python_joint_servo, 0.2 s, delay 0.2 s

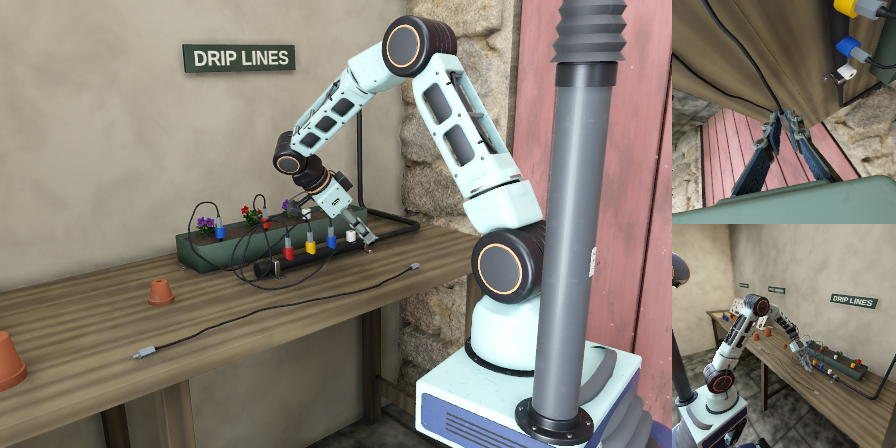R joints 10 29 9 100 -51 70 -35, 493 -213 106, -12 -67 -73, 87 -42 24, 13. Torso joints 243. Base. Camera -280 740 471, 65 -71 -27, -75 -67 -2
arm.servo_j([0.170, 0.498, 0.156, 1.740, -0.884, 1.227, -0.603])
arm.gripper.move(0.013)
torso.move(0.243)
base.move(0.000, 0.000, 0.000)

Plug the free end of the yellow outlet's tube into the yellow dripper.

arm.servo_j([0.173, 0.390, 0.099, 1.731, -0.925, 1.107, -0.328])
arm.gripper.move(0.000)
